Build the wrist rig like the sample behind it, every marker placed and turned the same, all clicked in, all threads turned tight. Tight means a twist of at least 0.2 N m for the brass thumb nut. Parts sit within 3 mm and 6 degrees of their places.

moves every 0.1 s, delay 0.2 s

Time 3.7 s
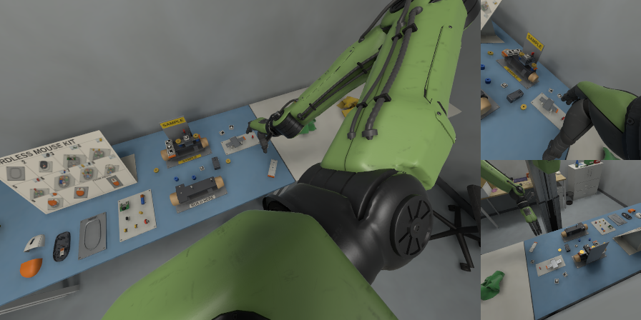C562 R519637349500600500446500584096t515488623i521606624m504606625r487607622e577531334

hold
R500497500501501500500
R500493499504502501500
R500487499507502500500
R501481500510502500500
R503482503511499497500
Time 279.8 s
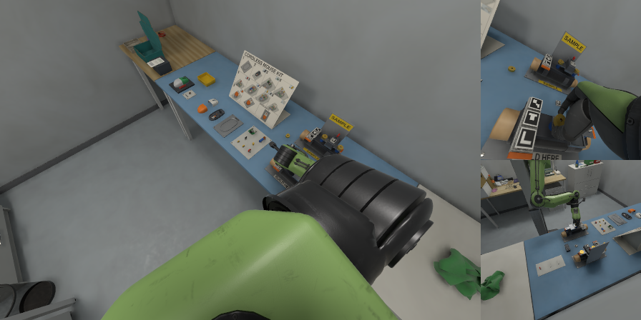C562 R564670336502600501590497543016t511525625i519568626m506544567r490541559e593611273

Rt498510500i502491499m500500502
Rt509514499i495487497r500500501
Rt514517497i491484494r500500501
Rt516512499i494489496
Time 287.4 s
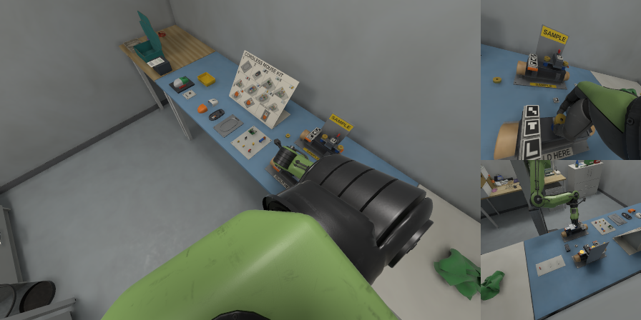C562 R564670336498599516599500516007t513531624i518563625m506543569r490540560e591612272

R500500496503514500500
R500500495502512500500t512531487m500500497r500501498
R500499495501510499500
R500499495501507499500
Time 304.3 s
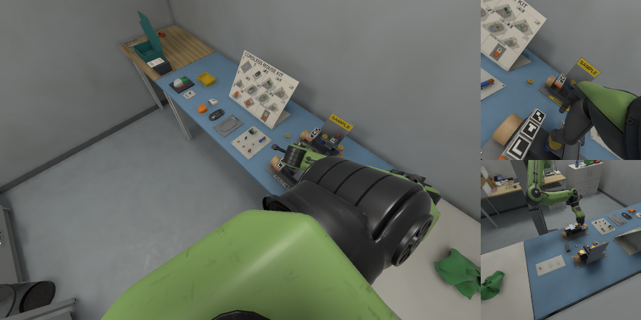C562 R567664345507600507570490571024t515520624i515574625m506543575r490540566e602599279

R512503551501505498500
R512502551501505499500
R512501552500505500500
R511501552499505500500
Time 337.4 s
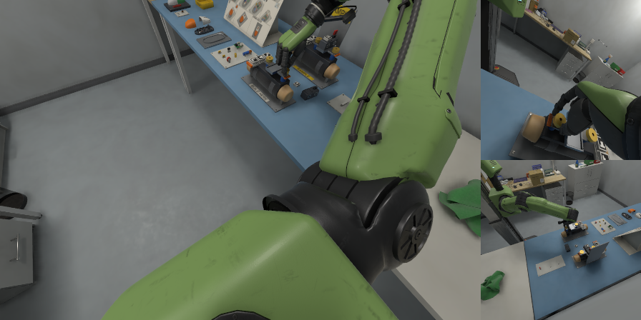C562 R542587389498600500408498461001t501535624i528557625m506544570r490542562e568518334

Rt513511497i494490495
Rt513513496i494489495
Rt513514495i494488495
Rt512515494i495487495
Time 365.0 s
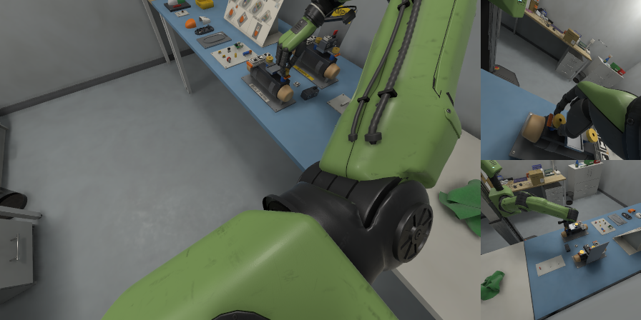C562 R542587389498600500408498461006t505532624i524560626m506544570r490542562e568518334

Ri497486495
hold
Rt504498499i498503500
Rt502496499i499505500
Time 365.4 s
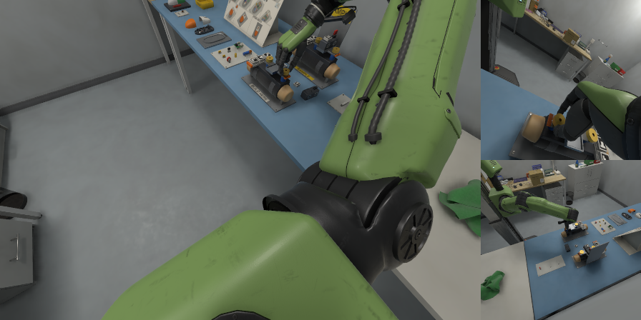C562 R542587389498600500408498461010t513529624i516564626m506544570r490542562e568518334

Rt500496500i500505500
Rt493498500i506502500
Rt487503500i513498500
Rt485507500i515493500
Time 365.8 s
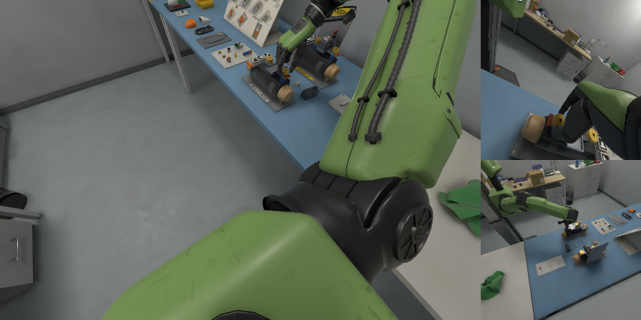C562 R542587389498600500408498461016t515525624i515568626m506545570r490542562e568518334

Rt490509500i510492500
Rt499510500i501490499
Rt507513499i494487497
Rt512514497i492485495
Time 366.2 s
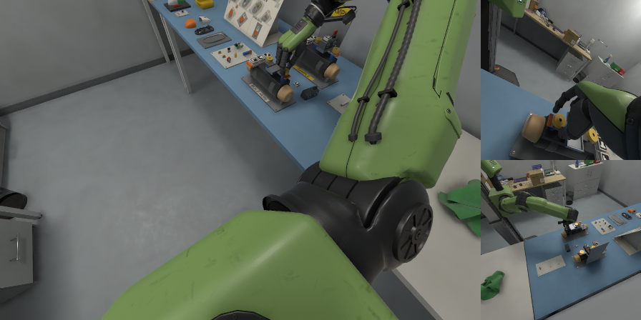C562 R542587389498600500408498461008t500530624i531563626m506544570r490542562e568518334

Rt513510499i494490497
Rt513510498i494490496
Rt513510498
Rt513511497i494489495
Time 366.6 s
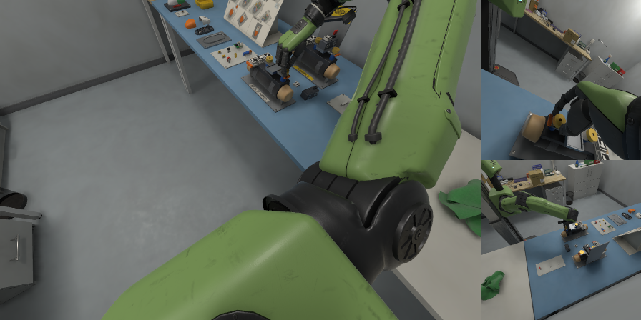C562 R542587389498600500408498461002t502534624i528558626m506544570r490542562e568518334

Rt514512496i494489495
Rt514513496i494488495
Rt514515495i495487495
Ri496486495
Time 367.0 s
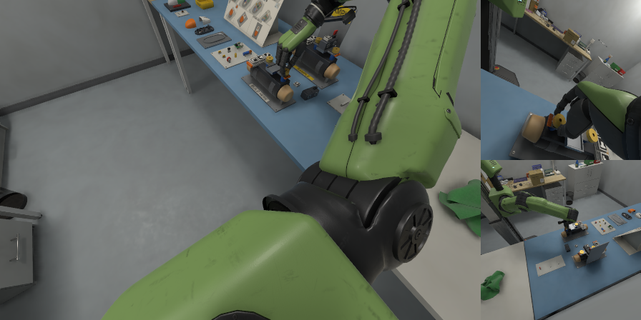C562 R542587389498600500408498461008t506530624i523562626m506544570r490542562e568518334

Rt511517494
Rt504500499i497501500
Rt502497499i498504500
Rt500497500i499504500
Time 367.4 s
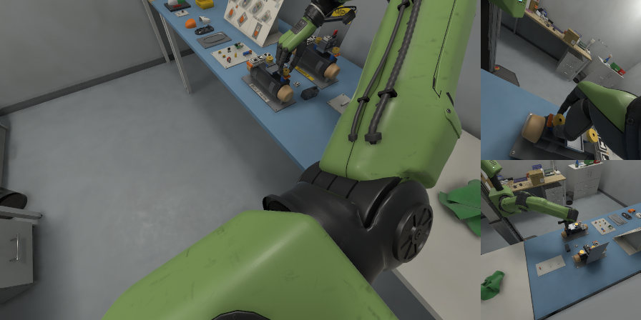C562 R542587389498600500408498461011t516528624i516564626m506544570r490542562e568518334

Rt496498500i504503500
Rt489501500i510500500
Rt484506500i514495500
Rt486508500i513493500
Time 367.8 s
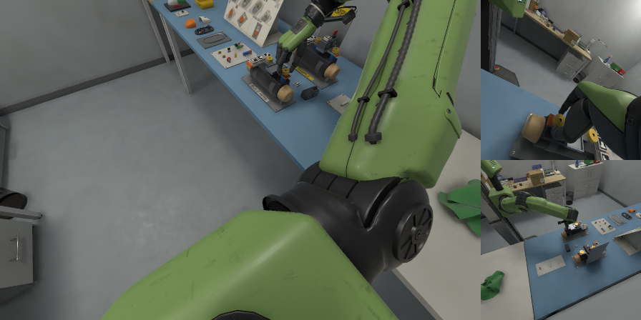C562 R542587389498600500408498461017t513525624i517568626m506545570r490542562e568518334

Rt495509500i505491499
Rt505512499i497488497
Rt511514498i492485496
Rt514510499i494490497
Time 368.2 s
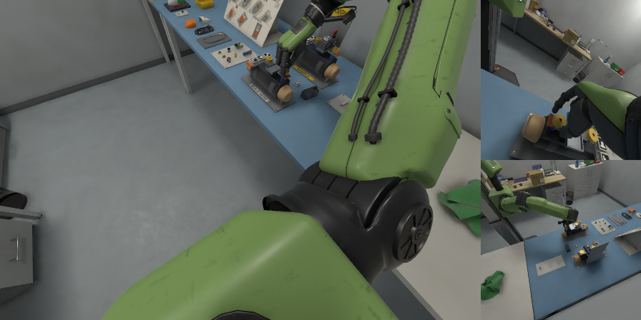C562 R542587389498600500408498461006t498532624i531561626m506545570r490542562e568518334

hold
Rt514510498i495490496
Rt514511497i494490495
Rt514512496i493490495
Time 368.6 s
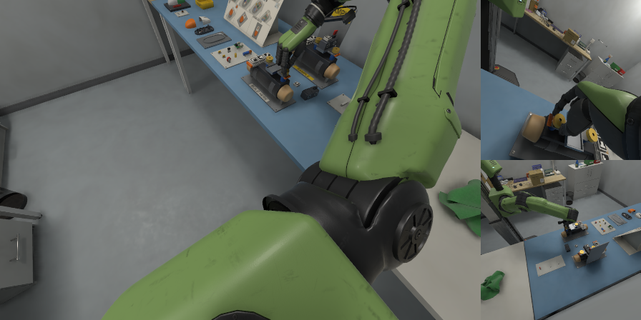C562 R542587389498600500408498461003t503533625i527558626m506545570r490542562e568518334

Ri493489495
Rt512515495i494488495
Rt511516494
Rt510517494i498486495
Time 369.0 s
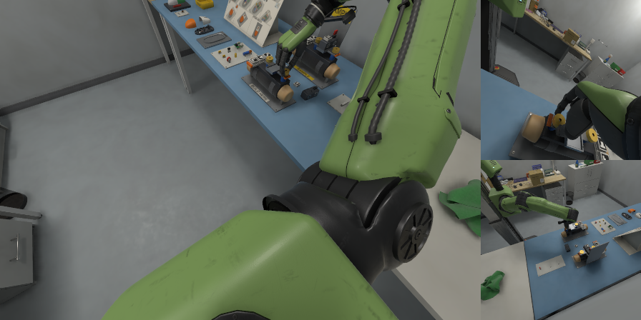C562 R542587389498600500408498461009t509529625i520562626m506545570r490542562e568518334

Rt504500499i498501500
Rt502497500i498504500
Rt501496500i499505500
Rt499497500i502504500
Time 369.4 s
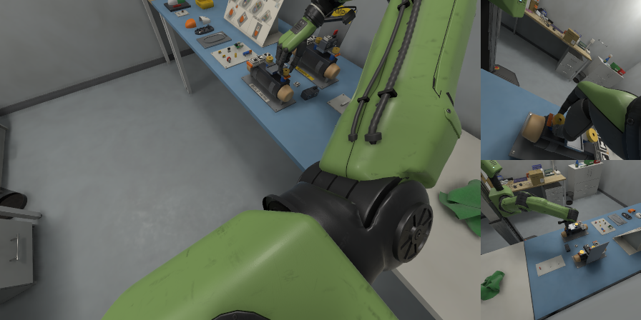C562 R542587389498600500408498461012t515528624i515565626m506545570r490542562e568518334

Rt492499500i508501500
Rt486504500i513496500
Rt485508500i514493500
Rt491509500i508492500
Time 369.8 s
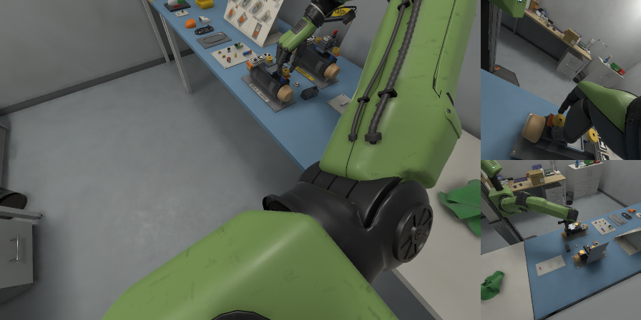C562 R542587389498600500408498461016t510525624i520568626m506545570r490542562e568518334

Rt501511499i500490498
Rt509513498i493486496
Rt512514497i492486495
Rt513509499i494490497
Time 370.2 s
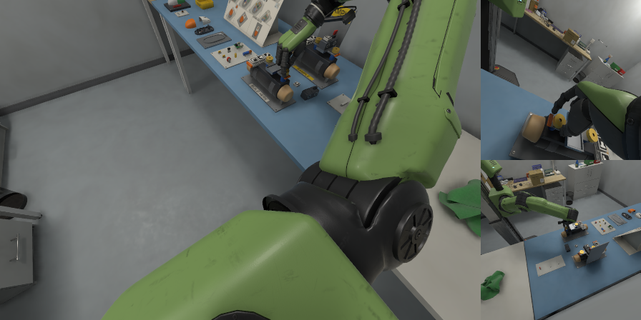C562 R542587389498600500408498461003t499534624i530559625m506545570r490542562e568518334

Ri495491497
Rt514510498i495491496
Rt514511497i494490495
Rt514512496i494489495
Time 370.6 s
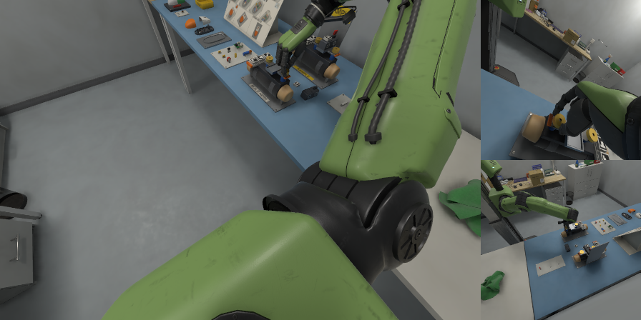C562 R542587389498600500408498461003t503533624i527558626m506545570r490542562e568518334

Rt514513495i494488495
Ri495487495
Rt512516495i496487495
hold
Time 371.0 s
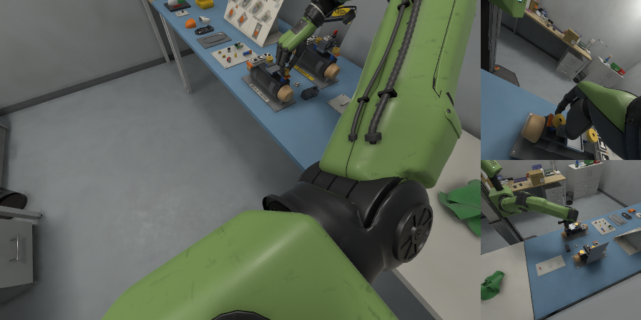C562 R542587389498600500408498461009t509529624i520562626m506545570r490542562e568518334

Rt504499499i498503500
Rt502496499i499505500
Rt500496499i500505500
Rt494498500i505502500
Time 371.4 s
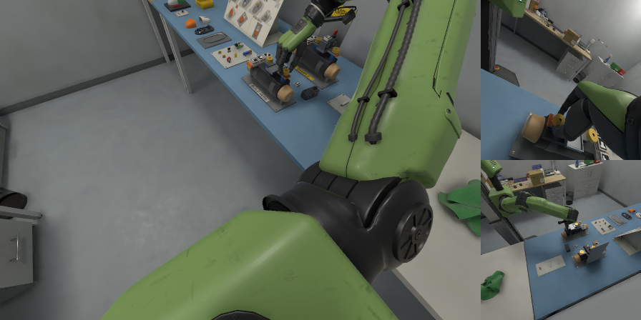C562 R542587389498600500408498461011t514528624i515564626m506545570r490542562e568518334

Rt488502500i511498500
Rt485507500i514494500
Rt489509500i511492500
Rt497509500i503491499
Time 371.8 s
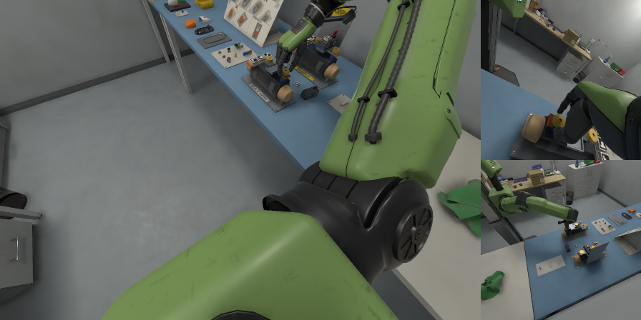C562 R542587389498600500408498461016t509525624i521568626m506545570r490542562e568518334

Rt507512499i496488497
Rt512514498i492486496
Rt513510499i493490497
hold
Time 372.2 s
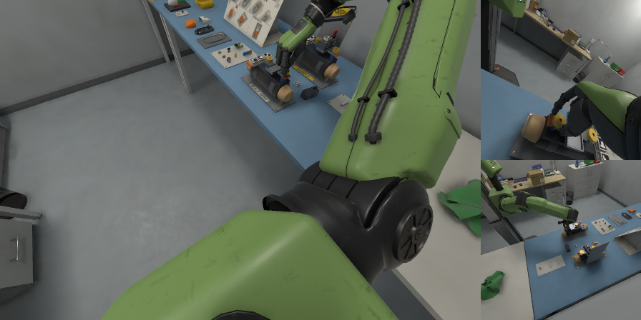C562 R542587389498600500408498461001t501535624i529557625m506545570r490542562e568518334

Rt512509499
Rt512510498i496490496
Rt512511498
hold
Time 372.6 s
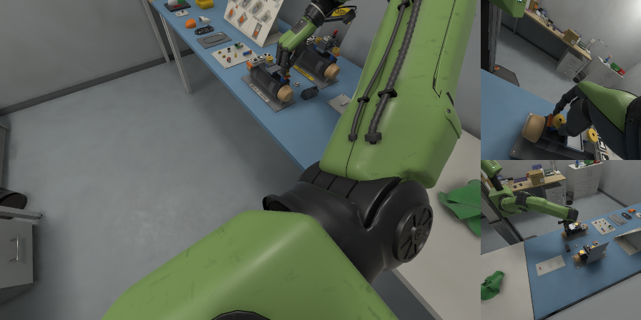C562 R542587389498600500408498461004t503533624i526559626m506545570r490542562e568518334

Ri496489496
hold
Rt512512497
Rt508514496i496488495
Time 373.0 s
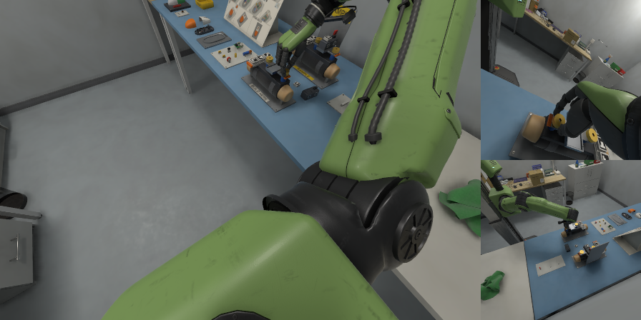C562 R542587389498600500408498461005t504532624i526560626m506545570r490542562e568518334

Rt504507498i499495497
Rt499499500i502503500
Rt498497500i503505500
Rt502496500i500505500
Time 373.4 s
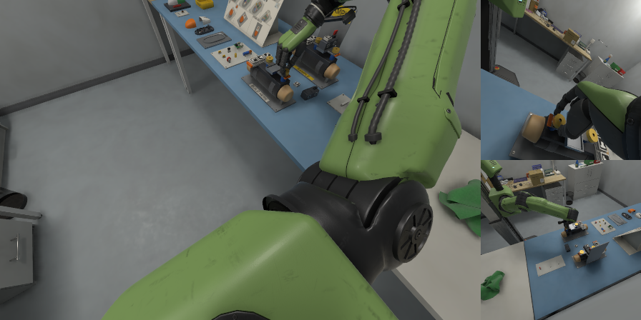C562 R542587389498600500408498461005t503532624i525560625m506545570r490542562e568518334

Rt506495500i494505500
Rt510495500i490504500
Rt510496500i490503500
Rt499501500i502500500m500500501
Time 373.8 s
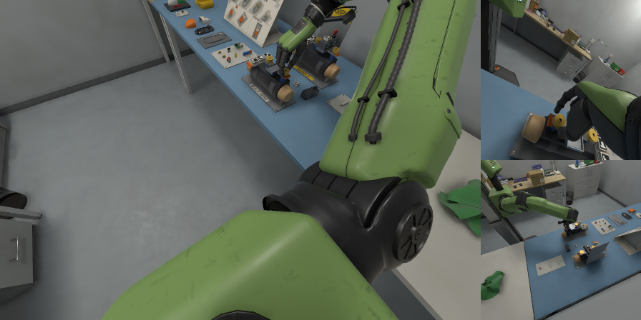C562 R542587389498600500408498461012t505528624i525566625m506545570r490542562e568518334

Rt501500500i500501500m500499503r500498503
Rt503500501i497501500m500499504
Rt505503501i495500500r500499503
Rt503505500i497497500
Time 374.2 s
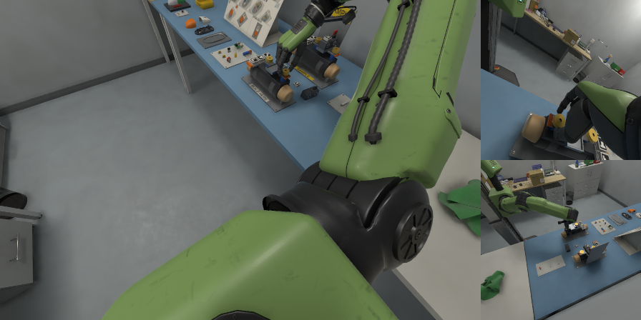C562 R542587389498600500408498461015t510526624i520568626m506544571r490542563e568518334

Rt501506500i499495500r500500501
Rt501501500i500494500
Rt500502499i500498499
Rt501507498i501494498r500500499
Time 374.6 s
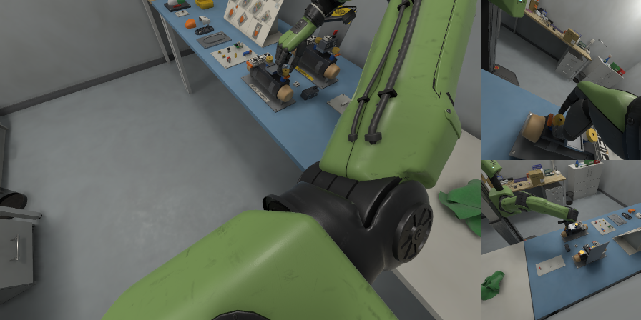C562 R542587389498600500408498461013t515527625i515567626m506543574r490541566e568518334

Rt501514497i501489497m500500497r500500497
Rt501517495i502486496
Rm500500497r500500497
Ri502486496m500500497r500500497
R499500500t501515496m500500497
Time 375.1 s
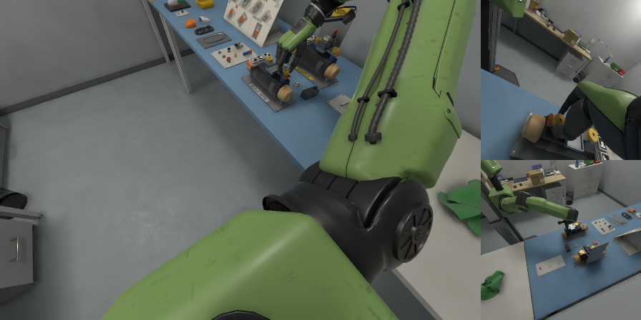C562 R542587389498600500408498461010t515529624i515565625m506544571r490541564e568518334

Rt500510498i501490498m500500497r500500497
Rt500507499i501494499m500500497
Rm500500497r500501497
Rt500508498m500501498
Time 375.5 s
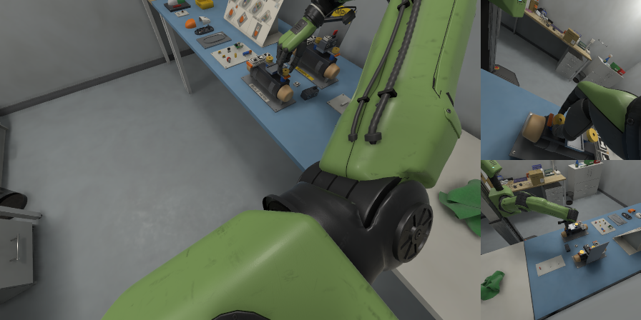C562 R542587389498600500408498461011t515529624i515565625m507544568r490541560e568518334

Rr500501499
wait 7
Rt501509498i501491498m500500501r500500501
Rt500497500i500503500m500500502r500500502
Rt498495500i501505500m500500503r500499503
Rt493497500i506503500m500500503
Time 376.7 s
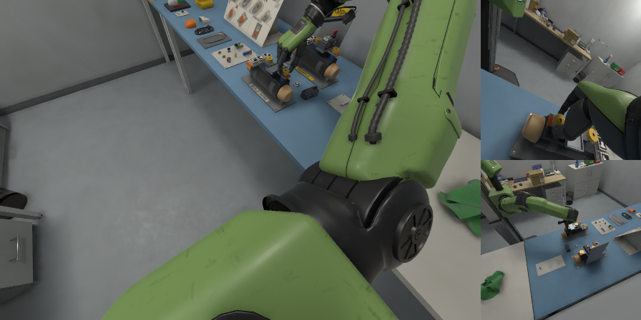C562 R542587389498600500408498461012t515528625i515565626m507545566r490542558e568518334

Rt487502500i512499500r500500502
Rt485506500i514494500m500500502r500500502
Rt490508500i510492500m500500502
Rt499510500i503491499
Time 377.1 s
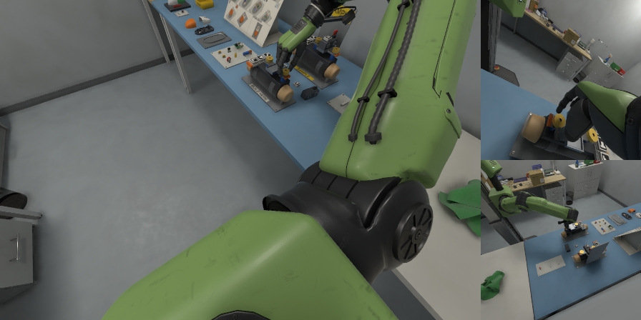C562 R542587389498600500408498461014t502527625i527567626m507544569r490541562e568518334

Rt508513499i495488497m500500501r500500501
Rt512515498i492485495m500500501
Rt514510499i494490497
Ri494491497r500500501
